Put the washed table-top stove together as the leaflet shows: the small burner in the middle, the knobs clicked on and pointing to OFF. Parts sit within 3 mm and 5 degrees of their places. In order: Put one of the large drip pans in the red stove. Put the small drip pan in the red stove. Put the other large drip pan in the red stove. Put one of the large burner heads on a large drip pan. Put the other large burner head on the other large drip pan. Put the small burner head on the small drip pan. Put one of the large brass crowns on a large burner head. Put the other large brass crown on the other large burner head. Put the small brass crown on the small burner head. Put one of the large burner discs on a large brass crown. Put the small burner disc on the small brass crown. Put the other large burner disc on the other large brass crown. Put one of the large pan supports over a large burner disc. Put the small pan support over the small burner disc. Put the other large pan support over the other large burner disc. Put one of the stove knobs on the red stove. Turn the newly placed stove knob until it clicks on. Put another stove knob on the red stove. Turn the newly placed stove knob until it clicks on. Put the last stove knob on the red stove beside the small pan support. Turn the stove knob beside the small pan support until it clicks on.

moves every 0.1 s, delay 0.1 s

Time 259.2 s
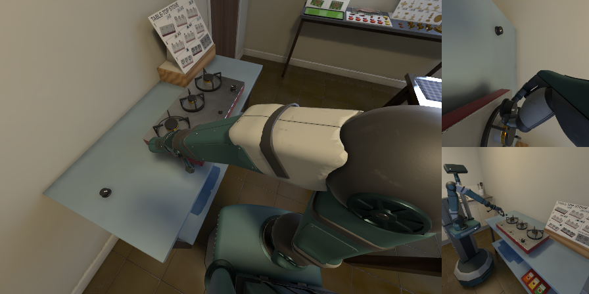C557 R449624334497577563400499497015t515525624i515567625m506544563e533528262

R550510527500513499500
R547510528500513499500
R542509526500512499500
R536508524500510499500
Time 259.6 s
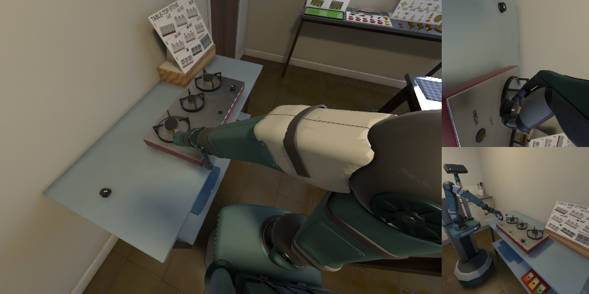C557 R468628343508578562401500513015t515525624i515567625m506544563e538527260

R528508518500508499500
R519508513500505500500
R510506507
R505503503500501500500
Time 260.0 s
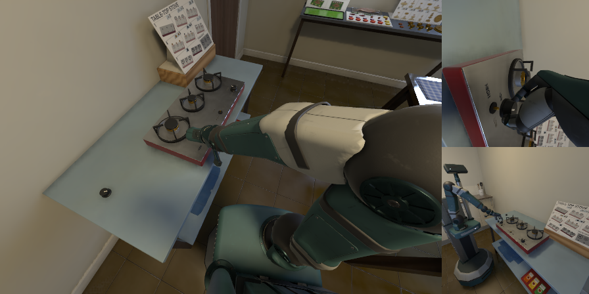C557 R478631349514578561403500523015t515525624i515567625m506544563e538527262

hold
R501499501
hold
R500501500500499498500
R500503500
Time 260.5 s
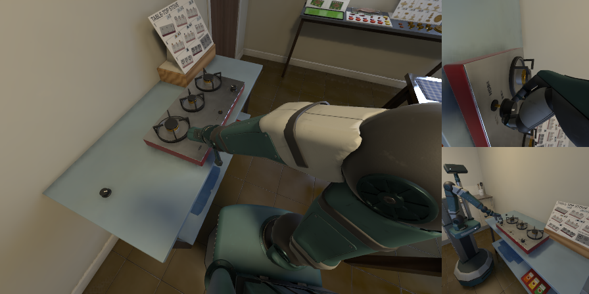C557 R479631349515578561403500523015t515525624i515567625m506544563e538527262

R500506500499499498500
R500509499499499498500
R501511499
R501511500
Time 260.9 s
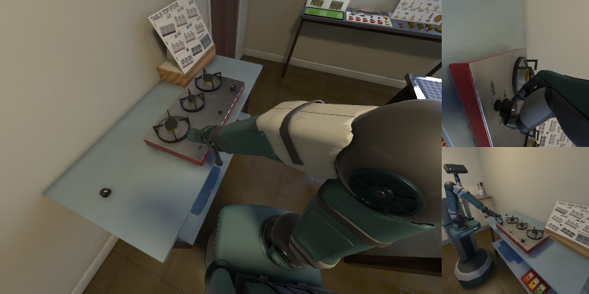C557 R479634349516578561402503522015t515525624i515567625m506544563e537527264

R501508500
hold
hold
hold
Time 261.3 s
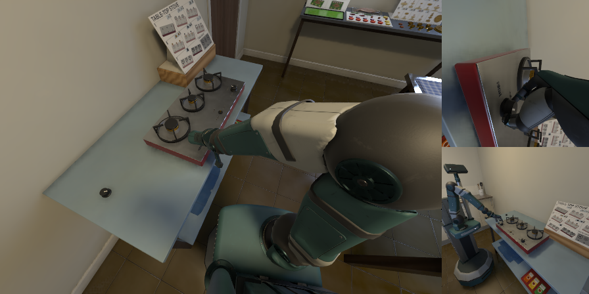C557 R479637349516578561402503521015t515526624i515568625m506544563e535528266

R500500501495504502500
R500499502490508503500
R500499503487511504500
R500499503486513504500
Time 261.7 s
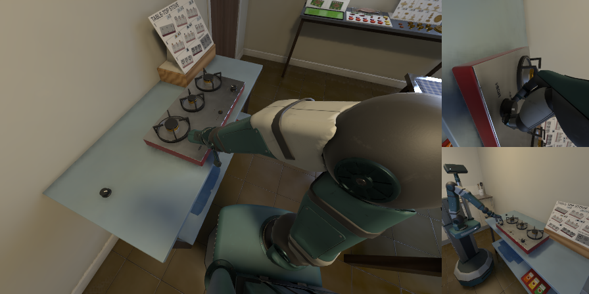C557 R479637349517582555404503526015t515526624i515568625m506544563e535528266

R500499503487514505500
R501499503488514505500
R501499503489514506500
R501499503489515506500
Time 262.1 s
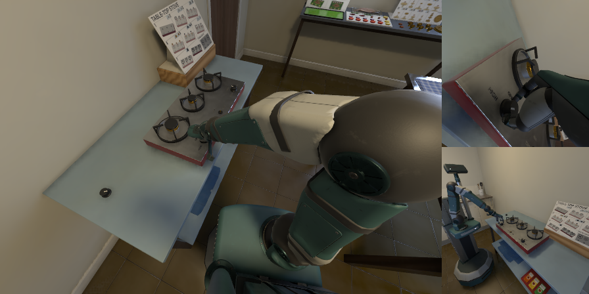C557 R479637350520592535410503544014t515526624i515568625m506544563e534528268

R501500503489516506500
R501500503490516507500
R501500503491516507500
R502501502492516507500
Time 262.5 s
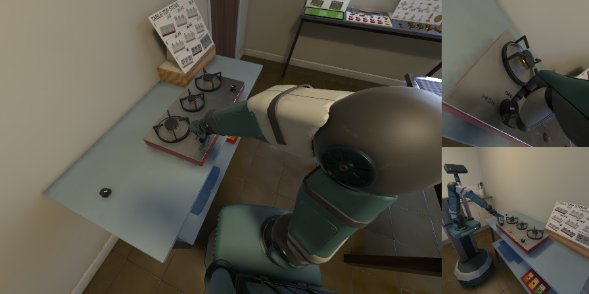C557 R479636350516597516421503562015t515526624i515568625m506544563e534529269

R502501502492516507500t499509498i502490498m500501499
R502500502493516508500
R502500502494516508500
R502501502494516509500
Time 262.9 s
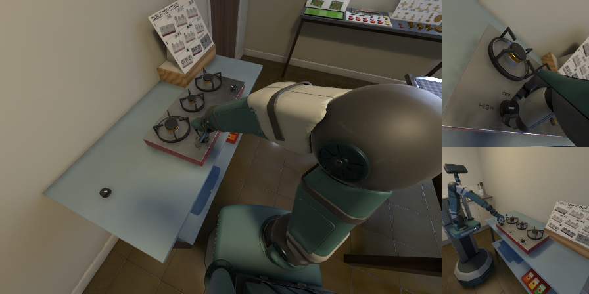C557 R479636350508600502437503578015t514526624i515568625m506545563e534529270

R502501502494516509500
R503501501495516509500
R503501501496516510500
R503501501496516510500t502509498
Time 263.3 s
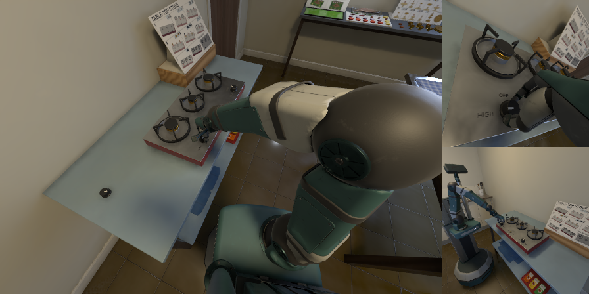C557 R479636351495600494456503590015t514526624i516568625m506545562e534529270

R503501501496516511500
R503502500497516511500
R503502500498515511500
R503502500498515511500
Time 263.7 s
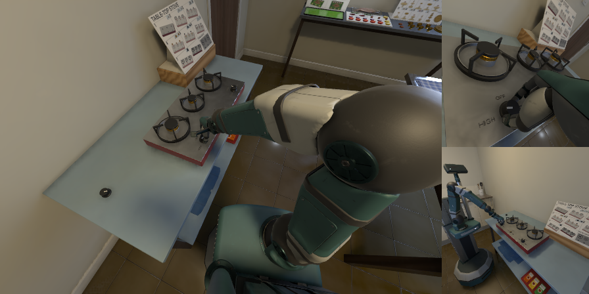C557 R479636351478597492478503597015t515526624i516567625m506545562e535528270

R502501500499513510500
R502501500499510509500t500508498i500494499
R501501500500506505500t500503500i500498500
Rt500499500i500501500
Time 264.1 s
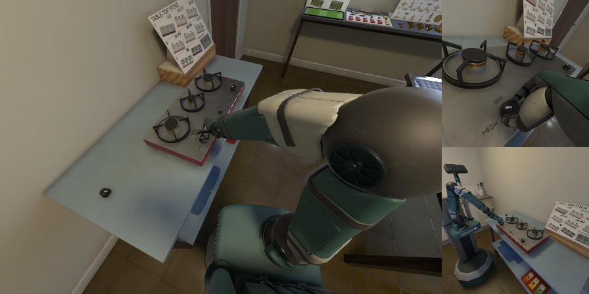C557 R479636351463593495496503600016t515525624i516567625m506545562e536528269

Rt500497500i500503500
Rt500495500i500505500
Rt500494500i500506500m500499505
Rt500496500i500504500m500498507
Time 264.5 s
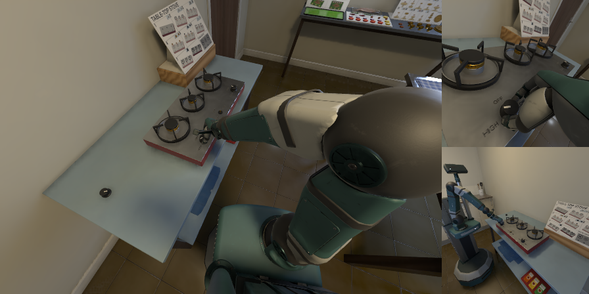C557 R479637351461592496497503600020t515522624i515571625m506545562e536528269

Rm500499508
R500500500500499499500m500500506
R499499500501495496500m500500505
R499499500502490492500m500500503
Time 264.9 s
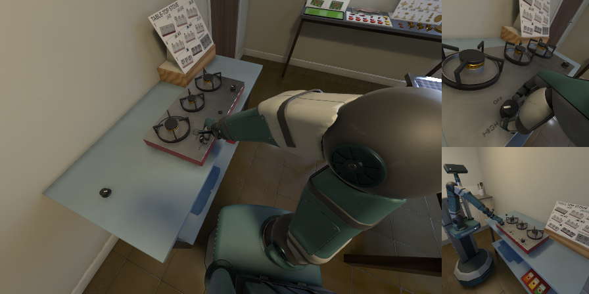C557 R479637351462592496497503600025t515519624i515575625m506543571e536528269

R498499500502487489500
R498499500502485489500
R498499500503484489500
R498499499504484489500
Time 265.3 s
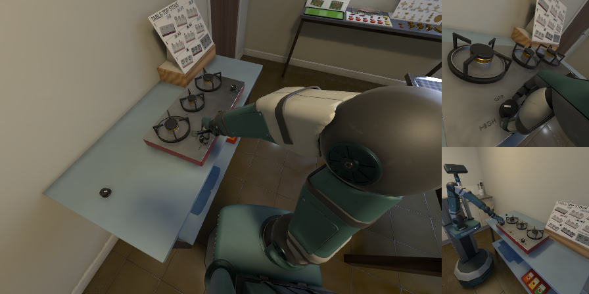C557 R479637351476597493480502598025t515518624i515575625m506543574e535528269

R498499499505484490500
R498500499505484490500
R498500499505484490500
R498500499506484491500
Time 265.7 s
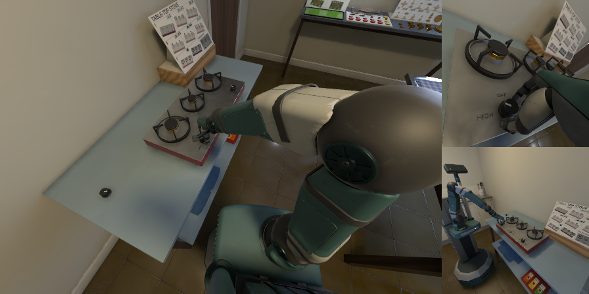C557 R479636351492600496459500591025t515518624i515575625m506543574e535529270

R498499499506484491500
R498499498507484491500
R498500498507484492500
R499501498507484492500
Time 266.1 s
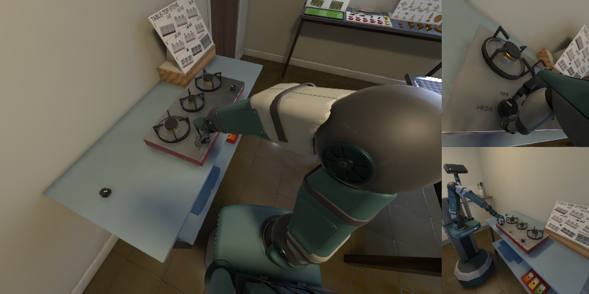C557 R479636351505600504439500579025t515518624i515575625m506543574e534529270

R499500498508484492500
R499500498509485493500
R499500497509485493500
R499501497510485493500
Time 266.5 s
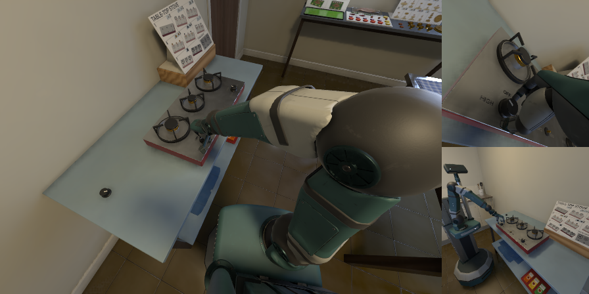C557 R479636350514597518423500563025t515518624i515575625m506543574e534528269

R499501497511485493500
R499501497511486494500
R500501498510488495500
R500500498508491496500
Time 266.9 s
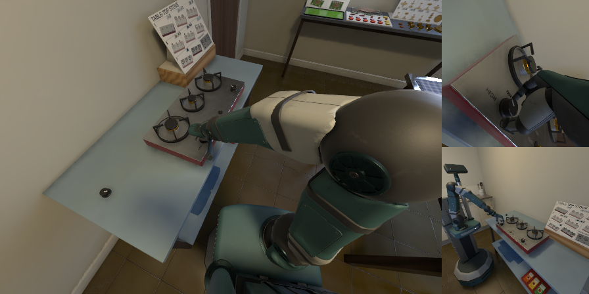C557 R479636350518592536411500545025t515518624i515575625m506543574e535528267

R500500499505495498500
R500500499502498499500
hold
Rt501506500i500494500
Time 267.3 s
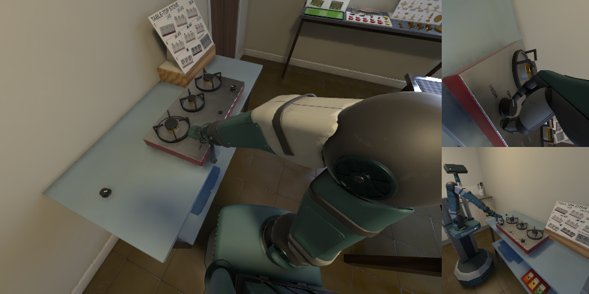C557 R479636350518588545407500537025t515518624i515575625m506543574e535528267

R500500500t501502500i500498500
Rt500506499i500494499m500500499
Rt500504500i500495500m500500501
Rm500500501
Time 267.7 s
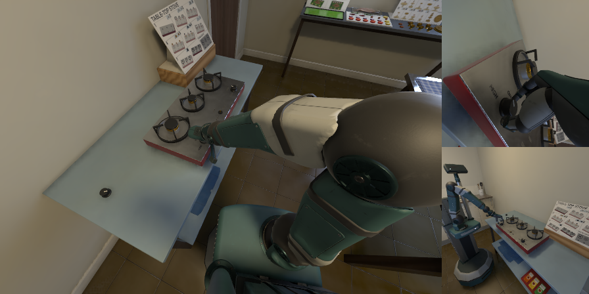C557 R479636350518588545407500537020t515522624i515571625m506543574e535528267

Rt500503500i500501500m500500501
Rt500504500
hold
Rt500499500i500497500
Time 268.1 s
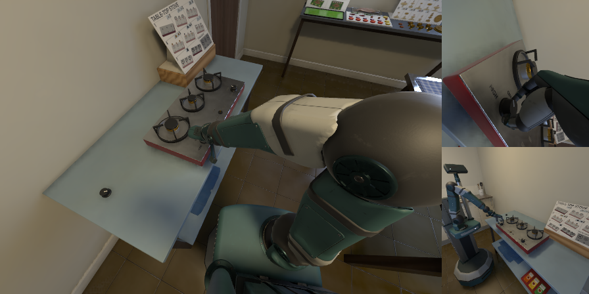C557 R479636350518588544407500537016t515526624i515571626m506543575e535528267

Rt500502499i500492499m500500498
Rt501507498i501489498m500500497
Rt501510498i501489498m500500497
R500500500499501500500m500500497
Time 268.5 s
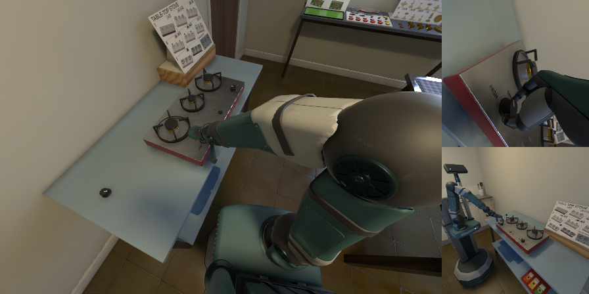C557 R479636350518588544407500537014t515527624i515569625m506543573e535528267

R500499501496505502500i501489498m500500497
R500499502492509504500m500500497
R501499502489512505500m500500497
R501499502489514506500
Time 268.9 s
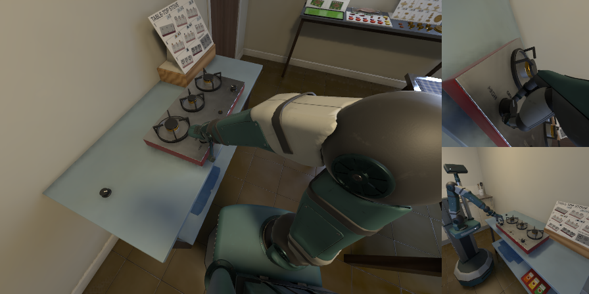C557 R479636350518591538410500543014t515527624i515569626m506543569e535528267

R501499503489515507500m500500497
R501500502490515507500
R501500502491515507500m500500497
R502500502491516508500
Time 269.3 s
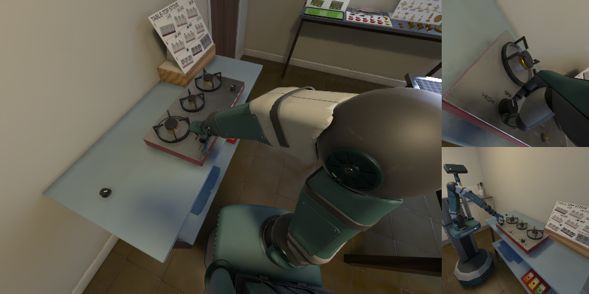C557 R479636350515597520421500561014t515527624i515569626m506543566e534528269

R502500502492516508500
R502500502492516508500m500501499
R502500502493516508500
R502501501494516509500
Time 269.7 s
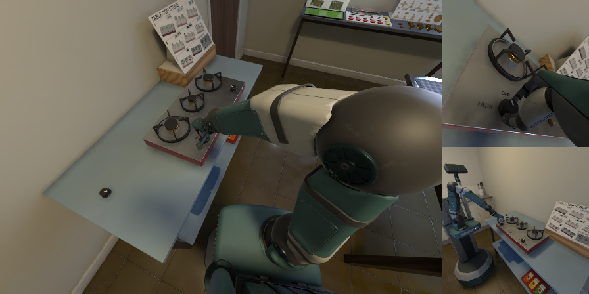C557 R479636350507600506436500577014t515527624i515569626m506544564e534529269

R502501501494516509500
R502501501494516510500
R502501501495516510500
R503501500496516510500
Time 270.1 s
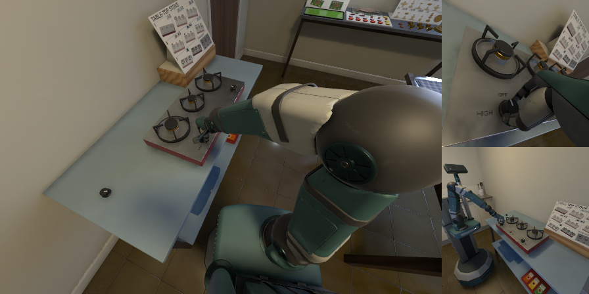C557 R479636351494600497456500590014t515527624i515569626m506544563e535529270

R503501500497515511500
R502501500497515511500
R502501500498513510500
R502501500498510508500
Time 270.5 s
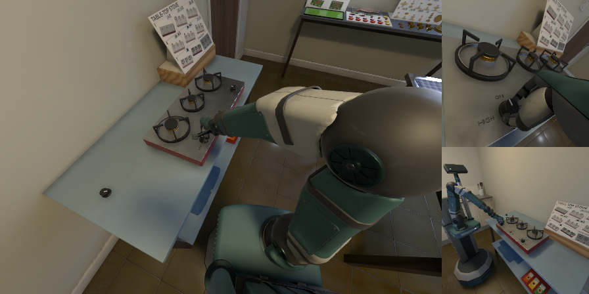C557 R480636351478597495477500597014t515527624i515569626m506544563e535528269

R501501500499506505500
hold
hold
R500500500500498499500t500510497i502490497m500501500
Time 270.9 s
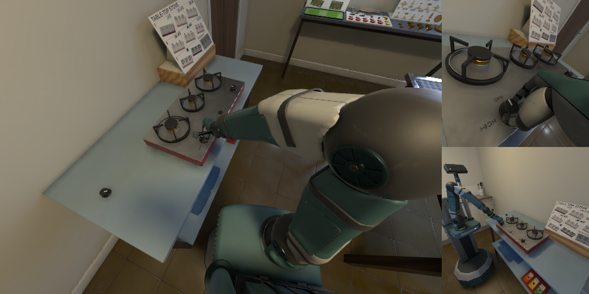C557 R480636351469595496486500599014t516527624i515568626m506544563e536528268

R500500500500497498500t499507498i501492498
Rt500503500i500498500m500500499
Rt500499500i499501500m500499500
Rt500497500i500503500
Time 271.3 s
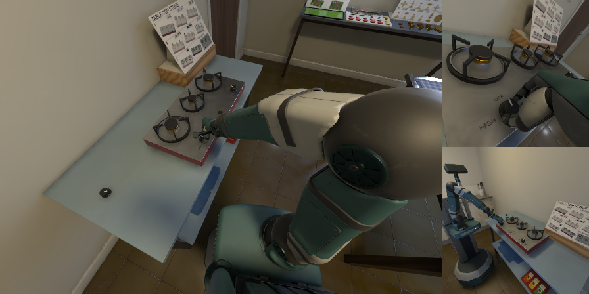C557 R480636350471596495484500599015t515527624i515569626m506545563e536528268

Rt500495500i500505500
Rt500494500m500499505
Rt500496500i500502500m500499507
Rm500500508
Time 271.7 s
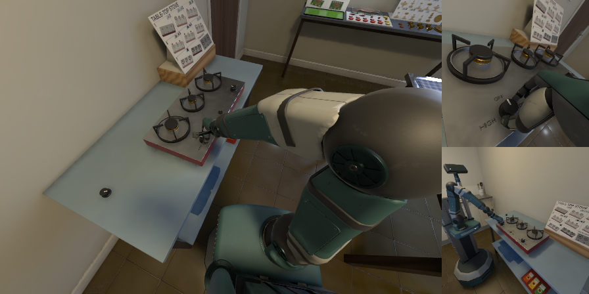C557 R480636350472596495484500599022t515522624i515574626m506544564e536528268

R500499500500499500500m500500506
R500496500501497498500i500499500m500500504
R499492500501495496500
R499490500501493495500
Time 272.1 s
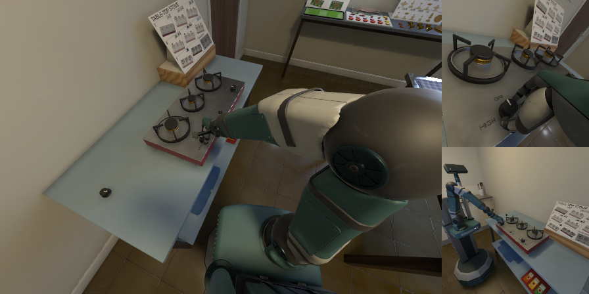C557 R480636350473596495483500598023t515520624i515574626m506543573e536528268

R499490500501493494500
R500491499502493495500m500501501
R500492498502493495500
R501495495502493495500
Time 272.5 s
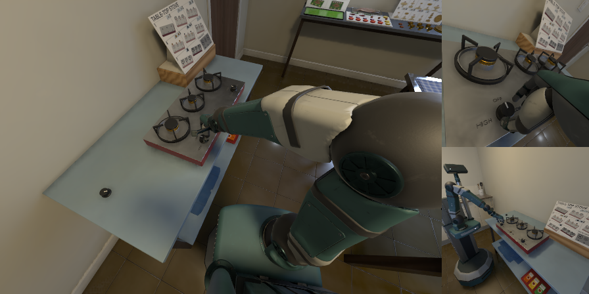C557 R480632350480598495473500596023t515520624i515573626m507543574e537528266

R502499493501493495500
R503500492502493495500
R503499492502492495500
R502499492502493495500
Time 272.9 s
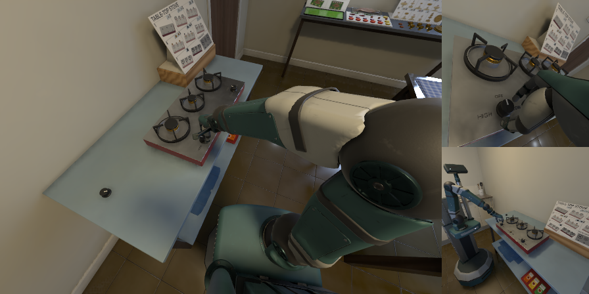C557 R481631348488599496463500593023t515520624i515573626m507544574e538527264

R502500493501493496500
R502503495501495497500
R502505496501496498500
R501507498
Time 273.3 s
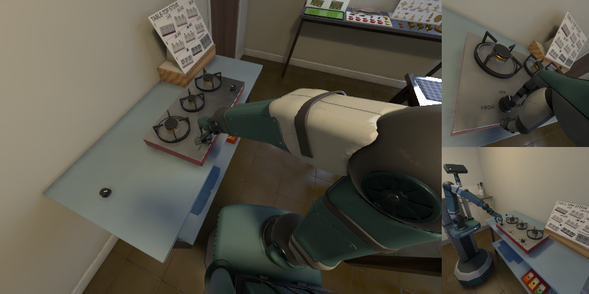C557 R482631345494600497455500589023t515520624i515573626m507544574e539527262

R500508499
R500508500
R500510499
R500511499
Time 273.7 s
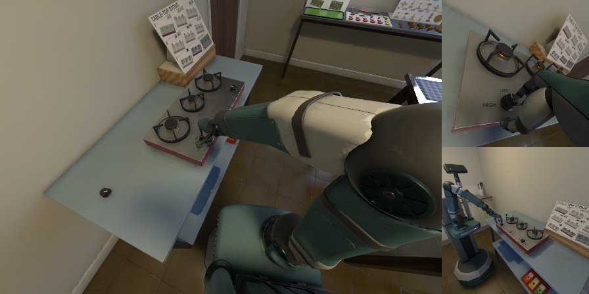C557 R482633345495600499453498588023t515520624i515572625m507544574e538527263

R501510499498500499500i501502500
R501507499
R500503499i501503501
R498498502
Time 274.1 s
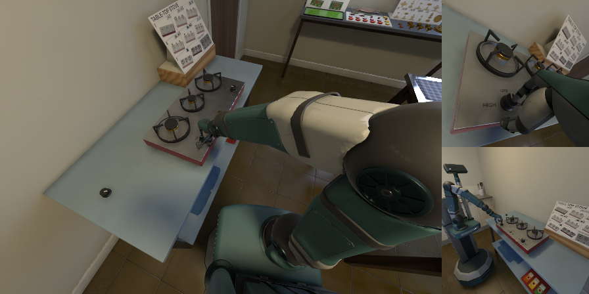C557 R482633345494600500453498588023t515520624i515572625m507544574e538527263

R496494506
R493496512i500501500
R492503516i499499500
R494511512
